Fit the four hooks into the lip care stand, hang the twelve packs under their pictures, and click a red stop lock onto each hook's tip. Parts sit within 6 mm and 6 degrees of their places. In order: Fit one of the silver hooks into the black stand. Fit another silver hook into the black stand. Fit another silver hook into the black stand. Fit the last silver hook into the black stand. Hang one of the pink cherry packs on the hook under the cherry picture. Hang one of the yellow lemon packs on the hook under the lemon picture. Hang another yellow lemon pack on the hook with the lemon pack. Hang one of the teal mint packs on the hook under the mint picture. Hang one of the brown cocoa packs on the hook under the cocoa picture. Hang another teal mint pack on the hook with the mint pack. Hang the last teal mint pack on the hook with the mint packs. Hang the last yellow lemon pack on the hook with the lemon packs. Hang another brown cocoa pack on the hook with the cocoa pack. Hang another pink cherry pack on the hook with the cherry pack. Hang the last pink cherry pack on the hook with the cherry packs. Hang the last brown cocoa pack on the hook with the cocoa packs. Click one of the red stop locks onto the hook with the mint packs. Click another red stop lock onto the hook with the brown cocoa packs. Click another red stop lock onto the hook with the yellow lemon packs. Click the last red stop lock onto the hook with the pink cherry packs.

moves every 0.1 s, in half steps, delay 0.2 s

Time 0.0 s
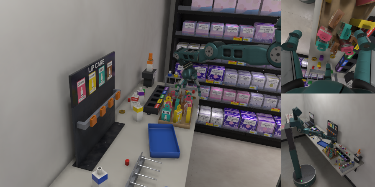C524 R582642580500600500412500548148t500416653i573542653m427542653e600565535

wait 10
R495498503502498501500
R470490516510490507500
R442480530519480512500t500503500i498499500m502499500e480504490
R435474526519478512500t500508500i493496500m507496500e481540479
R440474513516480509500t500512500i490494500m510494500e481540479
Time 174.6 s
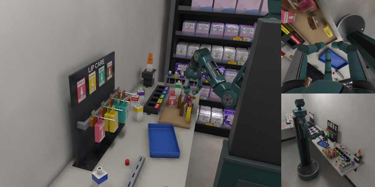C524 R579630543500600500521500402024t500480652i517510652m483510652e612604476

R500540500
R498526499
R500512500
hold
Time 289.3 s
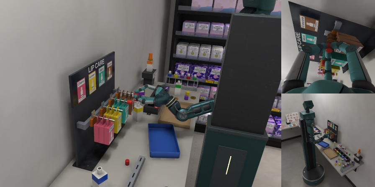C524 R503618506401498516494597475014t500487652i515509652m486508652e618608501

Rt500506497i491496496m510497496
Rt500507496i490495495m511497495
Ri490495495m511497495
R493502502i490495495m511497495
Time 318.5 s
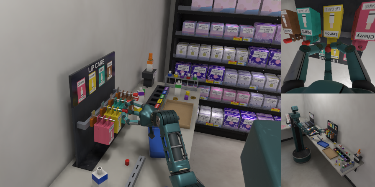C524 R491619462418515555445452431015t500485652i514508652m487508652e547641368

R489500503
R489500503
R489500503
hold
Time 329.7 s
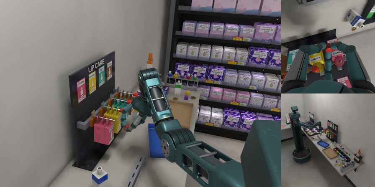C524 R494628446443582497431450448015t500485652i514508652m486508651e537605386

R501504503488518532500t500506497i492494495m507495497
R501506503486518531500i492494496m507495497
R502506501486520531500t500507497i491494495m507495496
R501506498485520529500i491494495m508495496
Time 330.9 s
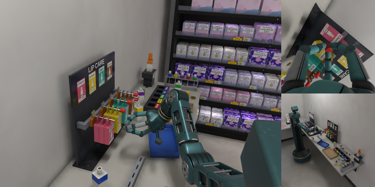C524 R495629446407534512466406501015t500485652i514508652m486508651e554624383

R508500494474518523500i491493495m507495496
R509498492473516521500i491493495m507495496
R511496491473516521500i491493495m507495496
R511496491473516521500i491493495m507495496
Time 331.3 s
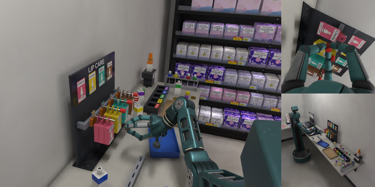C524 R497628445404521520484404523015t500485652i513508652m486508651e558630380

R511494491473514521500i491493495m507495496
R512494489471514520500i491493495m507495496
R512492487471514520500i491493495m507495497
R513492485469512520500i491493495m507495497
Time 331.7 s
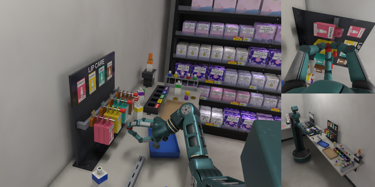C524 R499627443404511527502410544015t500485652i513508652m486508651e561635377

R511490485469512520500i491493495m507495496
R510488487469512518500i491493495m507495496
R509488486467512517500i491493495m507495496
R507486485467510517500i491493495m507495496
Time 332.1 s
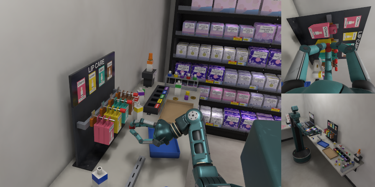C524 R501625441406506534517422560015t500485652i513508652m486508651e563638374

R505488485467510517500i491493495m507495496
R502488488467510517500i491493495m507495496
R497490489467510517500i491493495m507495496
R495490490470510516500i491493495m507495496
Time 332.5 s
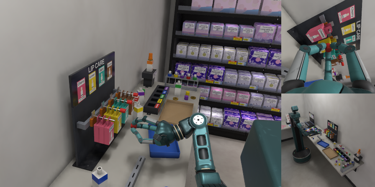C524 R503622438409503541531441575015t500485652i513508652m486508651e564642371

R490490493472508516500i491493495m507495497
R484490497474508515500i491493495m507495497
R477492501477506512500i491493495m507495496
R470494503482504509500i492493495m507494496
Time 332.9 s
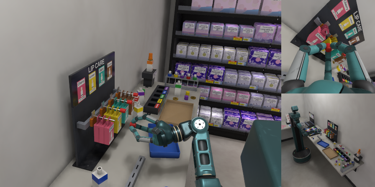C524 R501620436411502546543464583015t500485652i513508652m486508652e564645368

R462498507i492493495m507494496
R459500510i491493495m507495496
R465500510i492493495m507495496
R477498507i492493495m507494496
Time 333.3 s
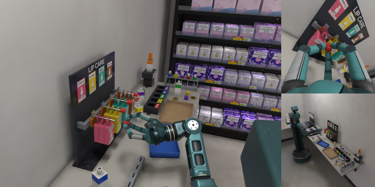C524 R494619438413502549546474585015t500485652i513508652m486508652e561645367

R489498503500502500500i492492495m507494496
Ri492492495m507494496
R500502500i492492495m507494496
Ri492492495m507494496
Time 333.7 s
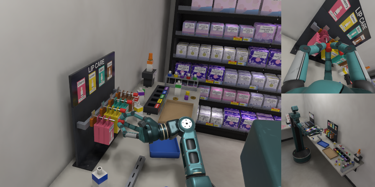C524 R490619439413502549547474584015t500485652i513508652m486508651e558644368

Ri492492495m507494496
Ri492492495m507494496
Ri492492495m507494496
Ri492492495m507494496
Ri492492495m507494496
R496498501i492492495m507494496
R492498500i492492495m507494496
R487498500499500497500i492492495m507494496
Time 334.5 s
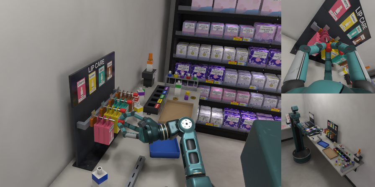C524 R490619439413502549547474584015t500485652i513508652m486508651e558644368

R487498500i492492495m507494497
R489498501i492492495m507494497
R489498503i492492495m507494496
R489498503i492492495m507494496
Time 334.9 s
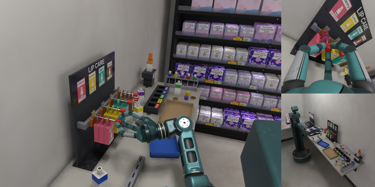C524 R487619439413504549547474585015t500485652i513508652m486508652e557643369

R489500503i492492495m507494496
R489500503i492492495m507494496
R486500504t500508497i491491495m507494496
R484502505i491491495m507494496
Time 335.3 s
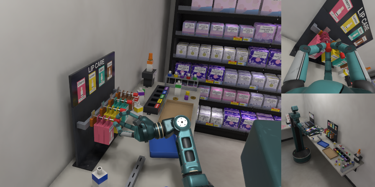C524 R486618440413503549547474585014t500485652i514508652m487508652e556643369

R496502501i491491495m507494497
R497504501t500507497i491491495m507494497
Ri491491494m507494496
Ri491491494m507494495
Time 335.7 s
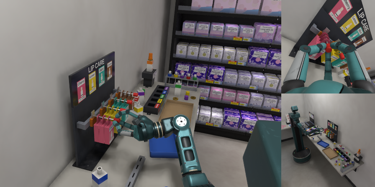C524 R486618440413503549547474584014t500485652i514508652m487508652e556642369

Ri491491494m508494495
Rt500508496i491491494m507494496
R503500499i491491494m507494496
R502502501i491491494m507494496
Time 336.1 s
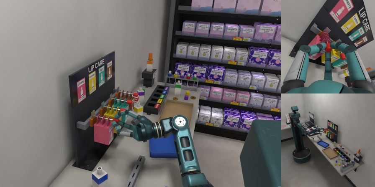C524 R485618440413504549547474585014t500485652i513508652m486508651e555642369

Ri491491494m507494496
Ri491491494m507494496
Ri491491494m507494496
Ri491491494m507494496
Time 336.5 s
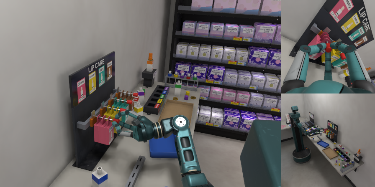C524 R485619440413504549547474585014t500485652i513508652m486508652e556642369

R501500498i491491494m507494496
R505500497i491491494m507494496
R512500495i491491494m507494496
R519500493502498501500i491491494m507494496
R521500492i491491494m507494496
R519500493i491491494m507494496
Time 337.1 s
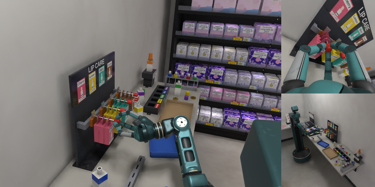C524 R487619439413504549547474585014t500485652i513508652m486508652e557643369

R514500496i491491494m507494496
Ri491491494m507494496
Ri491491494m507494496
Ri491491494m507494496
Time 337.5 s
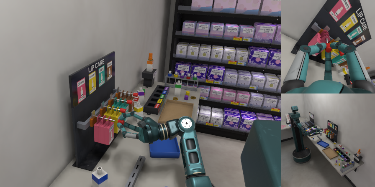C524 R490619438413503548546474585014t500485652i513508652m486508652e558644368

Ri491491494m507494496
Ri491491494m507494496
Ri491491494m507494496
Ri491491494m507494496
Ri491491494m507494496
R497500501i491491494m507494496
R493500502500502500500i491491494m507494496
R489500503i491491494m507494496
R489500503i491491494m507494496
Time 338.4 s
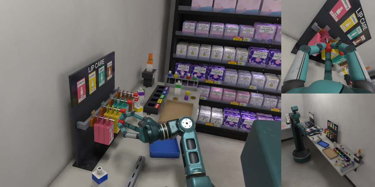C524 R489619439413503549546474585014t500485652i513508652m486508652e558644368

R489498503i491491494m507494496
R489498503i491491494m507494496
R490500505i491491494m507494496
R490500505i491491494m507494496
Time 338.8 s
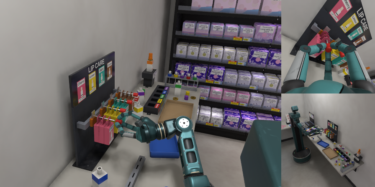C524 R487619439413503549547474584014t500485652i513508652m486508652e557643368

R489500503i491491494m507494496
R489498503i491491494m507494496
R489498503i491491494m507494496
R489500503i491491494m507494496
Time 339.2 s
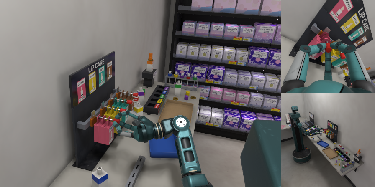C524 R485619440413503549547474584014t500485652i513508652m486508652e555642369

R489500503i491491494m507494496
R489498503i491491494m507494496
Ri491491494m507494496
Ri492491495m507494497
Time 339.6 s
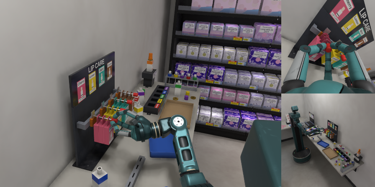C524 R483618441413503549547474584014t500486652i513508652m486508651e555642370

Ri492491495m507494496
Ri492491495m508494496
Ri492491495m508494496
R497500501i492491495m508494496
R502500501i492491495m508494496
R506500500i492491495m508494496
R507500498i491491495m508494496
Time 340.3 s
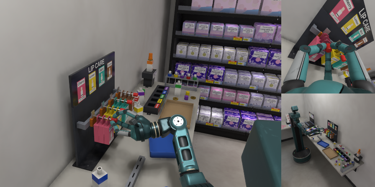C524 R483618441413503549547474584014t500486651i513508652m486508652e554642370

R507498498i491491495m508494496
Ri491491494m508494495
R506498500499502502500i491491494m508494495
Ri491491495m508494495
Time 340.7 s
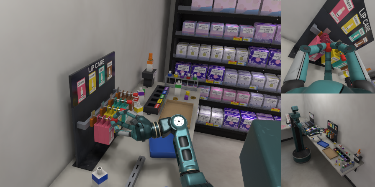C524 R483619441413503549547474585014t500485652i513508652m486508652e555642370

Ri492491495m508494495
Ri492491495m508494495
Ri491491494m508494495
R504498499i491491494m508494495
R502498501t500507497i492492495m507494495
R499498502t500503499i496496498m503497498
R500500500t500499500i501500500m499500500
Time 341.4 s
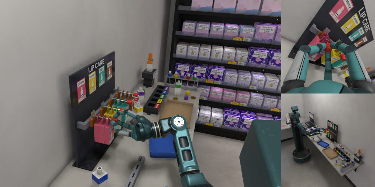C524 R483618441413503550547474584014t500485652i513508652m486508652e555642370

hold
Rt500499500i501501500m499501500
Rt500498500i502501500m498501500
Rt500496500i503502500m497502500
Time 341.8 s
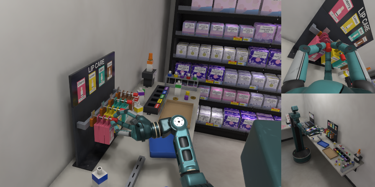C524 R483618441413502550548474584018t500484652i515509652m485509652e555642370

Rt500494500i504503500m496502500
hold
hold
hold
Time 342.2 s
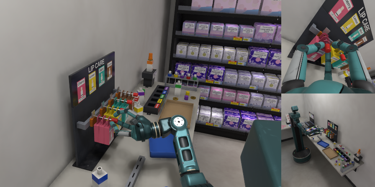C524 R483618441413503550548474584028t500478652i519511652m481511652e555642370

hold
R509500497
R521500494t500497500i503502500m497502500
R537500489t500491500i508504500m492504500
R553500485t500486500i512507500m488507500
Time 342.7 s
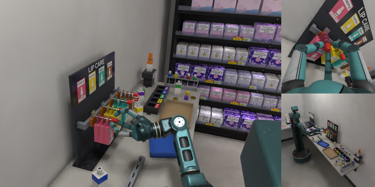C524 R484619440413503550548474584030t500477652i520511652m480511652e555642369

R572502478t500487500i512507500m488507500
R583502476
R578502478m496502500
R565502480
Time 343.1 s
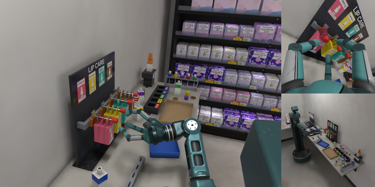C524 R497619437413503550548474584058t500462652i532518653m468519653e561646367

R547502485
R530502491
R516500497
hold
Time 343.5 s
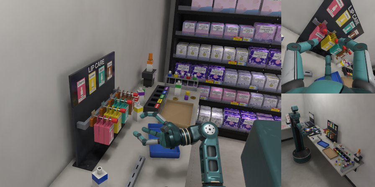C524 R510619433413503550548474584063t500460652i534520653m466520653e568649363

R500500500
hold
hold
hold
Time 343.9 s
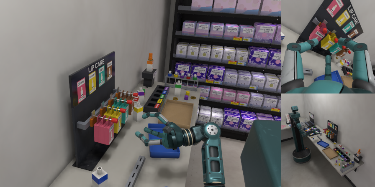C524 R511619432413503550548474584063t500460652i534520653m466520653e569649363

hold
hold
hold
hold
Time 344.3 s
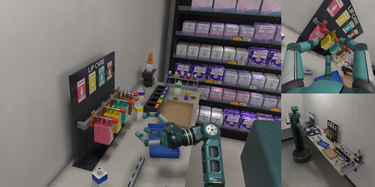C524 R511619432413503550548474584063t500460652i534520653m466520653e569649363

hold
hold
hold
hold
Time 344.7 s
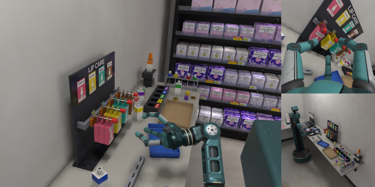C524 R511619432413503550548474584063t500460652i534520653m466520653e569649363

done
